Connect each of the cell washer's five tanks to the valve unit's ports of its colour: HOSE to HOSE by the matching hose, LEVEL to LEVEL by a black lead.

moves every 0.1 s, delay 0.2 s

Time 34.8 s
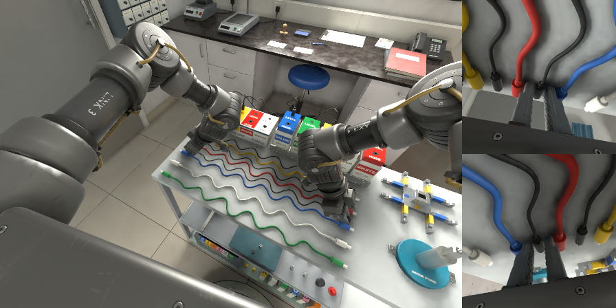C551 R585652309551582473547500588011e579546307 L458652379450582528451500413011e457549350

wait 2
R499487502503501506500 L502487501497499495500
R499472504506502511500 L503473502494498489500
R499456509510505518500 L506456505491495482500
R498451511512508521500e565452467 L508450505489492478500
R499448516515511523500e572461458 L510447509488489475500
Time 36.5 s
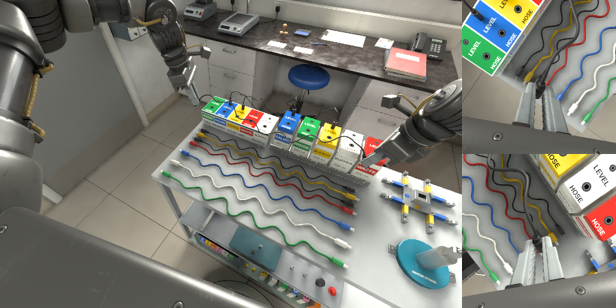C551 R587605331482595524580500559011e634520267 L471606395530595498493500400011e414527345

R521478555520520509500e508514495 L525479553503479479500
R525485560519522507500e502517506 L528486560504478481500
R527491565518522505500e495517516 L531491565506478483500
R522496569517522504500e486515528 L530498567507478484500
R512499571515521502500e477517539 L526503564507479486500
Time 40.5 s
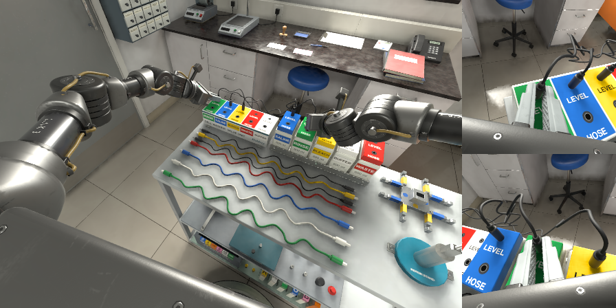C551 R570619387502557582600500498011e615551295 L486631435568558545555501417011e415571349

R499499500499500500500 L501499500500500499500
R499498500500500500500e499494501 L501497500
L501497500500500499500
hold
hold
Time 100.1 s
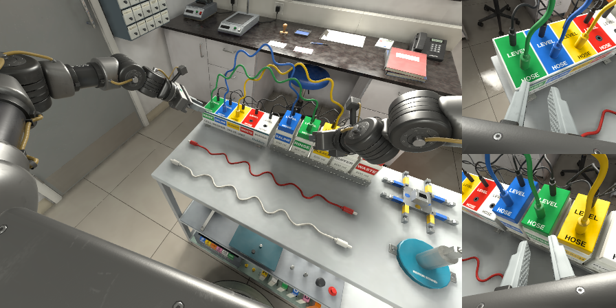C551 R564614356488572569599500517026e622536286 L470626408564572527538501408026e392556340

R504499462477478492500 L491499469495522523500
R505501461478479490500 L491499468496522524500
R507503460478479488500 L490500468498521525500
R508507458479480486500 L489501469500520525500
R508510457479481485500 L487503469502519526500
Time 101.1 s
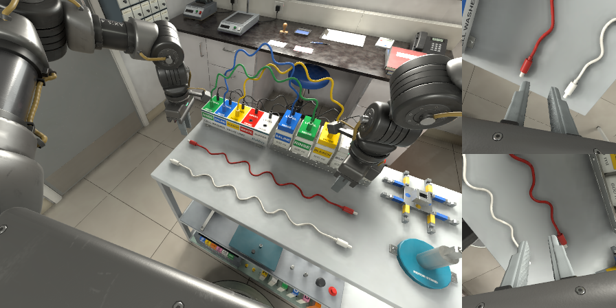C551 R570620314506600495566500575026e608515289 L458628376493600503471501404026e416529346

R511531453484488477500 L482515470510512526500
R510530461486490478500 L485517475510510523500
R508527471489492481500 L488517481509508520500e554512505
R505523481491495486500 L492517488508505515500
R503517489494497490500 L496514494506503510500
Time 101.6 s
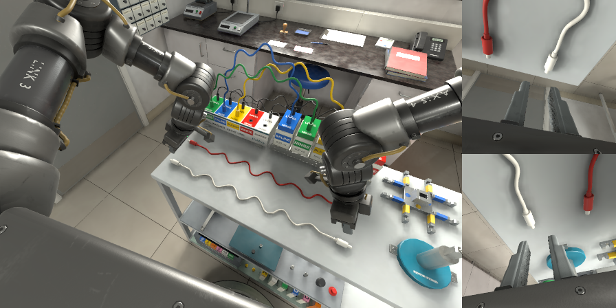C551 R575634293542587476550500586026e585527303 L449635363457587523453500412026e437532349

R502509495 L499508497
hold
hold
hold
R500509500e496505502 L500508500500499500500
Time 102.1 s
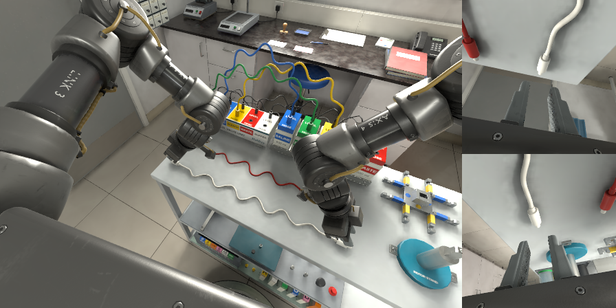C551 R576638290551582472548500588026e578534306 L448638361450582529451500413026e446536349

R499518500 L499517500500498501500
R499525500 L499525500
R499526500 L499526500
R501523500 L500522500
R500517500 L500517499
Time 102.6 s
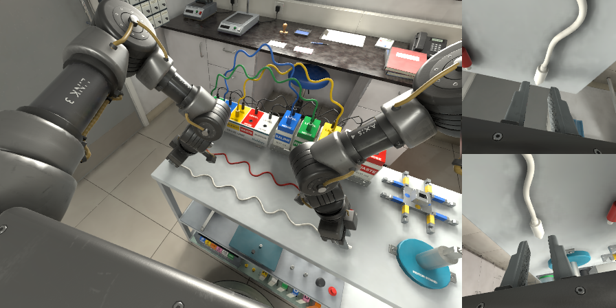C551 R576646290550582472548500588026e576538307 L448646361449582528452500412026e447541350

R500510499 L501510499
hold
hold
R500501500500500500474 L500501500500500499474
hold
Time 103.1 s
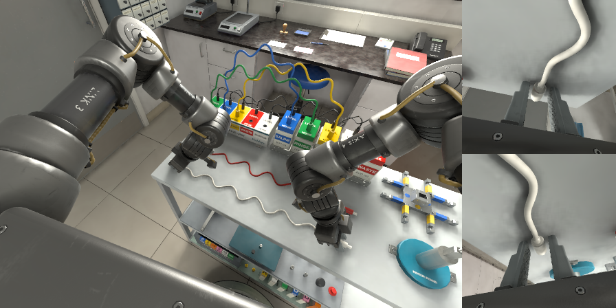C551 R576651291551582472548500588026e576545308 L448651361449582528452500412026e449547351

hold
hold
hold
hold
hold
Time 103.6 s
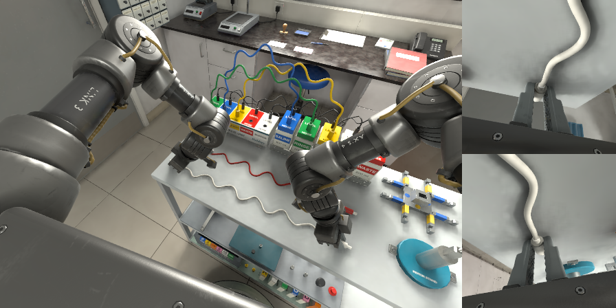C551 R576651291551582472548500588014e575545308 L448651361450582528452500412014e449547351

hold
R499487503503501506500 L503488502497499494500
R499473506507502512500 L506475503493498488500
R499459513511505519500e564452476 L511463506490495481500
R499456517513508522500e578457465 L516462507489493477500
R500457523515510524500 L521465511489491474500
R501460527516511524500 L524469515489490473500
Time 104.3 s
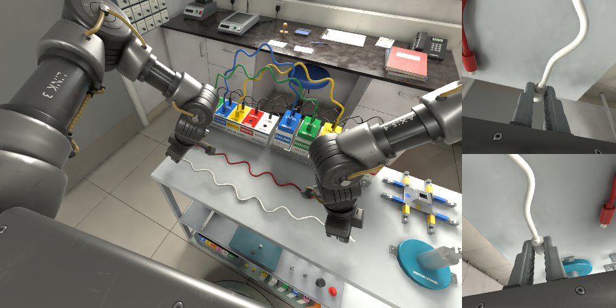C551 R575638295531593481553500585014e595530300 L452640363467593516457500410014e431534349

R501465531517511523500 L525475518489488473500e449502490
R501467532517512522500 L525477519491488473500
R502468533518513521500 L526480519492487473500
R503469534519514520500 L529481520494487473500
R505470535520514519500 L533481520495486473500
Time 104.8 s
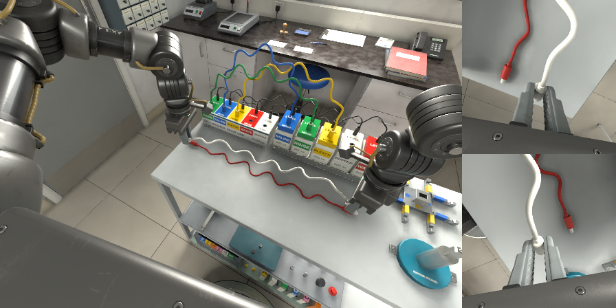C551 R576621309493600506568500573014e626521277 L464627371509600498475500403014e409533345

R506471536521515518500 L537481519497485473500
R508473537521517516500 L541482518498483474500
R509475537521518514500e524516469 L546483517499481474500
R512478536520520512500e516515478 L553485514501480476500
R514481536519521510500e511515486 L560487511503479478500
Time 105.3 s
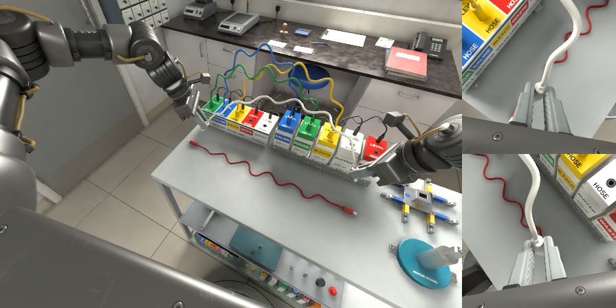C551 R578609324474588539583500555014e639525261 L479619379547588499497500400014e400539343

R516487535518523507500e506513495 L568490507504477481500
R518492534516524505500 L572493504504476484500
R520498534514524503500 L573497505505476486500
R522501536513523502500 L570501509505477487500e548521515
R523510537511518501500 L557510518505481490500e548524512
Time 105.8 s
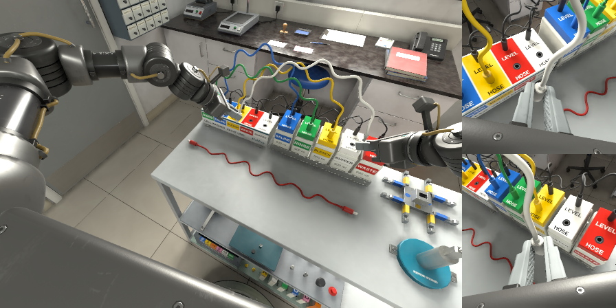C551 R586602341484569570598500522014e644531255 L509614384568569524533500406014e403550345

R521517536509513500500 L541517524504487493500e538526507
R515522526505507500500 L523522522503492496500e526524503
R508520516503503500500 L512521514
R503514506 L504515505
L501506500501500500500
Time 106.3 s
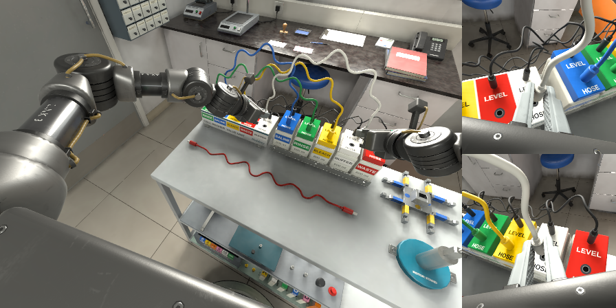C551 R595608356501558581600500498014e641541262 L530620392568558544554499416014e421561349

L500501499
hold
hold
hold
hold
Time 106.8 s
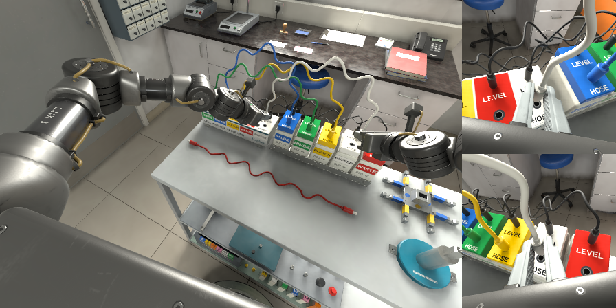C551 R596610358501557582600500498014e642544263 L531623393568558545555500416014e424564349

R497505499 L501505498
R495510499 L502510496
R495512499 L502512496
R498510500 L501510498
R499508500 L500508500
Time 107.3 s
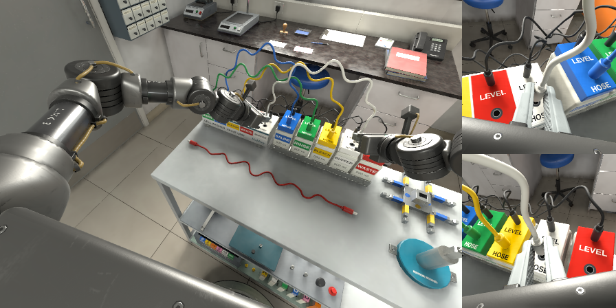C551 R594613357501558582600500498014e641546264 L531626392568558545555500416014e424566349

R500508499 L500508500
R500510499499500500500 L500510500499500500500
R500515500497500500500 L501515500498500502500
R500520501495500500500 L501520501
R500523502495499500500 L502523501497500504500
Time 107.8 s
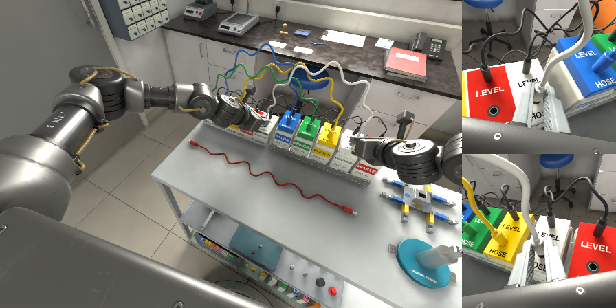C551 R595616358502557582600500498014e642549265 L532629393569557545555500416014e425569350

R500526502494499500500 L502528502497500505500
R500529503493499501500e494505509 L502533502496501506500
R500528503 L502531502
R500527503 L502528502
R500519502495499501500 L502520502496501504500
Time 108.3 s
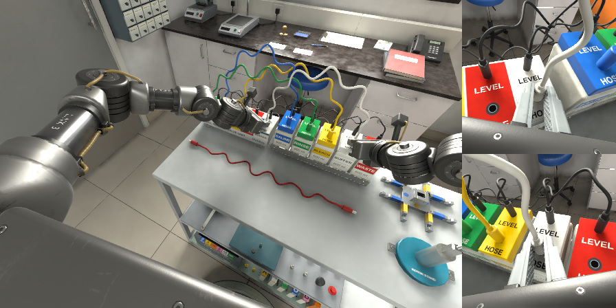C551 R596618361503557582600500497014e641550270 L533630396568558546555501417014e428570352

R500510501496499501500 L501511501497501502500
R499503500498499501500 L501504500498501501500
R499498500500499500500 L500499500499501500500
R499497500500499500500 L500498500500500500500
hold
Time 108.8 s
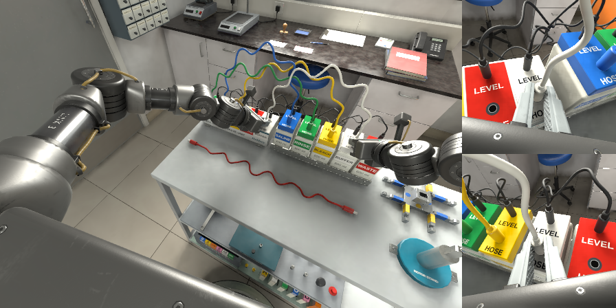C551 R594617358502558582600500497014e641549266 L531629393568558545555500416014e425569349

hold
hold
R500499499
hold
hold
hold
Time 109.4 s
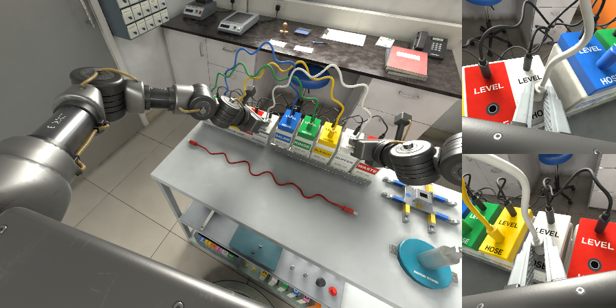C551 R594617357502558581600500498014e641548265 L531629392568558545555500416014e424569348

R499499499500500500512 L500498499500500500512
hold
hold
R500501499 L499501499
R500500495499499500500 L494500497500501501500
R499495482497497500500 L482496490498503503500
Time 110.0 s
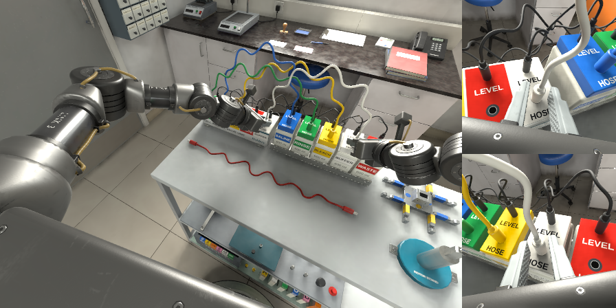C551 R594617357502558582600500498026e641548265 L531628392568558545555500416026e425568349

R496489470493492500500 L469492483496508506500
R492488462486486499500 L460490479493514512500
R490491465481481498500 L458492481492519517500
R490495471478479496500 L460495486492521521500
R491498476477478495500e490468507 L463498490492522522500
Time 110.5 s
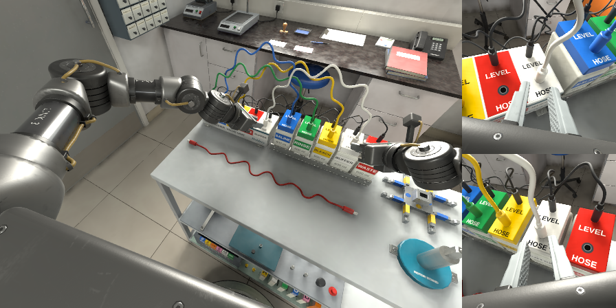C551 R592614347492567574599500511026e644540259 L520626387567567533544500410026e415559348

R492499480477479493500e484467515 L467499492493521523500
R493500481478479491500 L467499493495521523500
R494501481478479490500 L467499494496521524500
R495503481478480488500 L466500496498520525500
R496506482479481487500 L465501498500520526500
